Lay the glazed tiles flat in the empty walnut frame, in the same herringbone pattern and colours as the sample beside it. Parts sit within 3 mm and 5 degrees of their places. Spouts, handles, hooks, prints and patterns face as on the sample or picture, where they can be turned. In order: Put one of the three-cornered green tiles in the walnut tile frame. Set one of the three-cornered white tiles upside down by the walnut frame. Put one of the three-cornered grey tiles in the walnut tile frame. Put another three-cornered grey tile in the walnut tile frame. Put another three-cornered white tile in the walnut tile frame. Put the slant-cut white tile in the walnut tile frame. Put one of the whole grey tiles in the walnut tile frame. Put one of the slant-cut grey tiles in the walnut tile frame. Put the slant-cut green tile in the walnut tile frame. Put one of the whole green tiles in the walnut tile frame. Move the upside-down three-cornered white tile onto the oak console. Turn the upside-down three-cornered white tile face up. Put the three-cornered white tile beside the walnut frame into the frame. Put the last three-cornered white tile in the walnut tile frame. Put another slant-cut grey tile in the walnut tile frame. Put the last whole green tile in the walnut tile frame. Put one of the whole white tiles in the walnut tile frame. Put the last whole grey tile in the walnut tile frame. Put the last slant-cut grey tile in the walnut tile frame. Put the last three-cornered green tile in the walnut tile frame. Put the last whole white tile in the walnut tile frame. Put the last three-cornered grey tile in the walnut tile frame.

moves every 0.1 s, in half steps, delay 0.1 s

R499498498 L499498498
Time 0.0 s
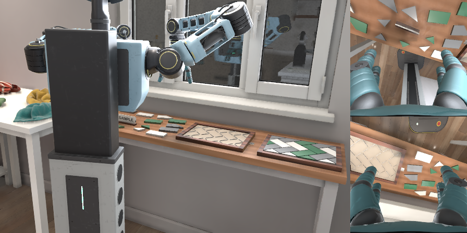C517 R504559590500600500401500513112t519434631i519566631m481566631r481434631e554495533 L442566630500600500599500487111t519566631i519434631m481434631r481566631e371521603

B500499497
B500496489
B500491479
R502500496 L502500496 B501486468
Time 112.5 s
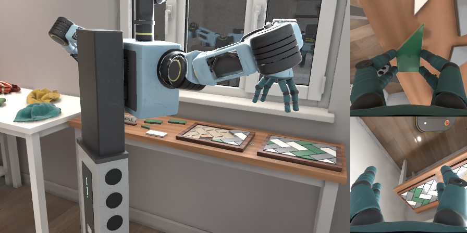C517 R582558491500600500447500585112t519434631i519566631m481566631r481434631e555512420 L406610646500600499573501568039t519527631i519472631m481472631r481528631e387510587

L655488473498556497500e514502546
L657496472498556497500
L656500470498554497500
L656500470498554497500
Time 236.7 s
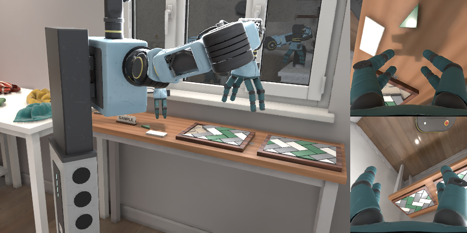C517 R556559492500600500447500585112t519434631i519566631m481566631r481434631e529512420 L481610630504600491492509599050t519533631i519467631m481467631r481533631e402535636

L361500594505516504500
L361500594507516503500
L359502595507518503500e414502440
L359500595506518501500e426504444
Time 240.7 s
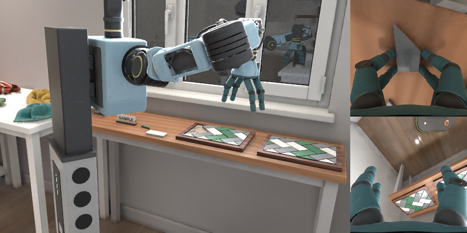C517 R556559492500600500447500585112t519434631i519566631m481566631r481434631e529511421 L407623681500600500526500597041t519529631i519471631m481471631r481528631e376535620

Lt500492499i500512498m500512498r500490498
Lt500491499i500515497m500515497r500486497
Li500513497m500513497
Lt500493498
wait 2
L499492498
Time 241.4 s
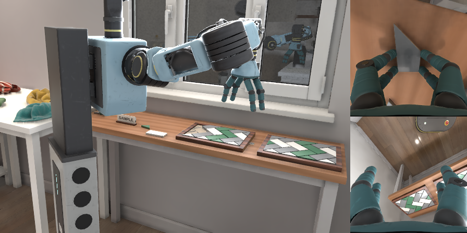C517 R556559492500600500447500585112t519434631i519566631m481566631r481434631e529511421 L407623681500600500526500597039t519528631i519472631m481472631r481528631e376535620

L501484497
L509470492500498500500
L524458482499494498500
L549440465497490499500
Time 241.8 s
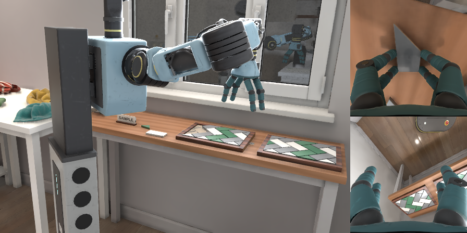C517 R556559492500600500447500585112t519434631i519566631m481566631r481434631e529511421 L408620681500600500525500597039t519528630i519472631m481472631r481528631e375535618

L574430448497488499500e484496484
L598436431497486499500e492500491
L612452420497484499500e502500503
L622470416497482499500e517500518
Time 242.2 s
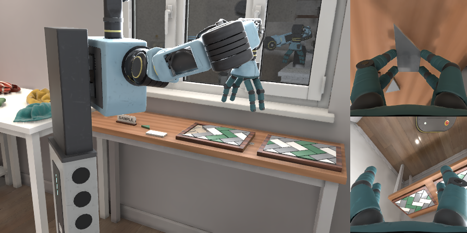C517 R556559492500600500447500585112t519434631i519566631m481566631r481434631e529512421 L421610672500600499518501598039t519528630i519472631m481472631r481528631e373534617

L625486413496482498500e530500530
L627496412496484498500e541500540
L625500411494484499500e550500546
L625500411494484499500
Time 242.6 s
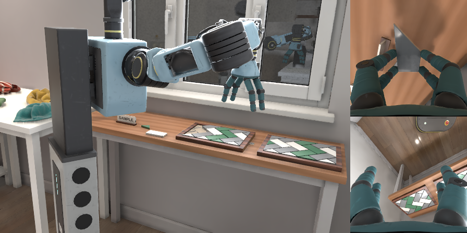C517 R556559492500600500447500585112t519434631i519566631m481566631r481434631e529512421 L443607657500600498508502600039t519528630i519472631m481472631r481528631e379534623

L625498411494482499500
L625498411496484498500
L624500409496484498500
L624500409496484498500
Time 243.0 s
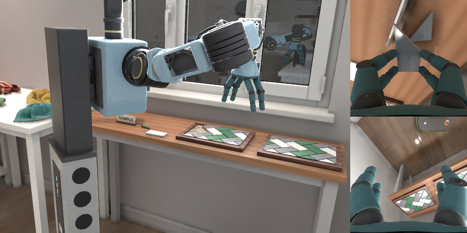C517 R556559492500600500447500585112t519434631i519566631m481566631r481434631e529512421 L464607642501600496498504600039t519528630i519472631m481472631r481528631e393534632

L625500411496482498500
L625498411496482498500e628498537
L625500411496484498500e638498525
L627498412496484498500e638494515
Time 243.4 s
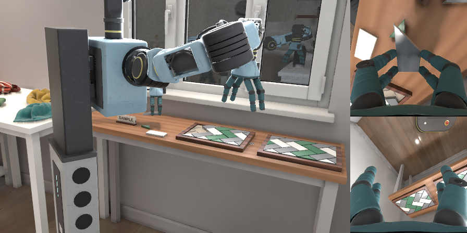C517 R556559492500600500447500585112t519434631i519566631m481566631r481434631e529512421 L486607627501600495487505599039t519528630i519472631m481472631r481528631e414534639

L627500412496484498500
L625504411496482498500
L624510412496482498500
L616518417496484498500
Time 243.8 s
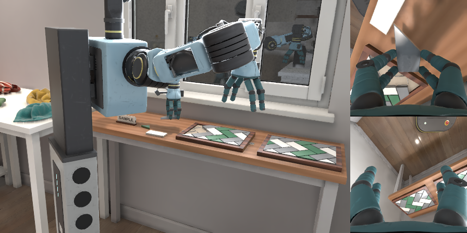C517 R556559492500600500447500585112t519434631i519566631m481566631r481434631e529512420 L508608613502600493478507597039t519528630i519472631m481472631r481528631e438535638

L601522427496484498500
L574522445497486499500
L550518464499490498500
L527512479499494498500
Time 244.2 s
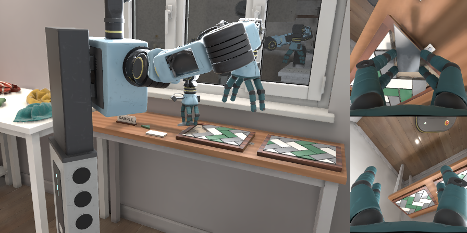C517 R557559491500600500447500585112t519434631i519566631m481566631r481434631e529512420 L524611601502600491469509595039t519528630i519472631m481472631r481528631e454538632

hold
hold
hold
hold
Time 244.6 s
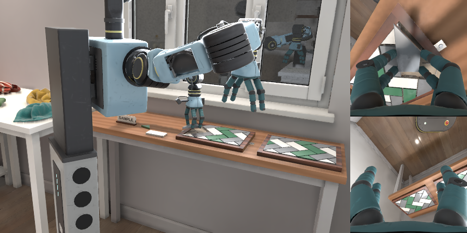C517 R556559491500600500447500585112t519434631i519566631m481566631r481434631e529512420 L527613599503600491468509594039t519528630i519472631m481472631r481528631e456539631

hold
hold
L497498502
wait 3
L498508501
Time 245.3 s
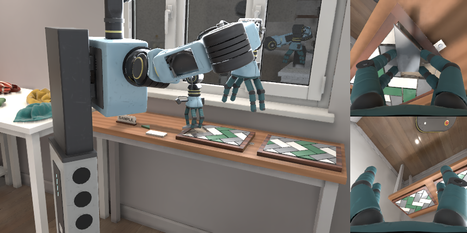C517 R556559491500600500447500585112t519434631i519566631m481566631r481434631e529512420 L527612599503600491468509594039t519528630i519472631m481472631r481528631e456538631

L497518502
L496524501
L497524499
L497520499
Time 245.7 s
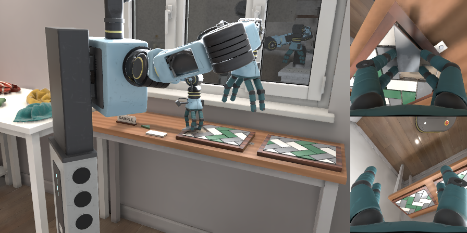C517 R556559491500600500447500585112t519434631i519566631m481566631r481434631e529512420 L527616600503600491468509594039t519528630i519472631m481472631r481528631e456540631

L498514501
hold
hold
L497500499
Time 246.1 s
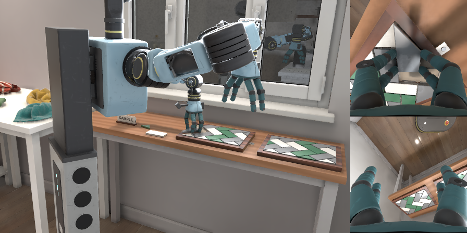C517 R556559491500600500447500585112t519434631i519566631m481566631r481434631e529512420 L527618600503600491468509594040t519528631i519472631m481472631r481528631e456541631

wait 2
Lt500497500i500507499m500507499r500493499
Lt500501500i500501500m500501500r500501500
Lt500502500i500498500m500498500r500502500
Lt500504500i500496500m500496500r500504500
Li500496500m500496500
Lt500502500r500503500
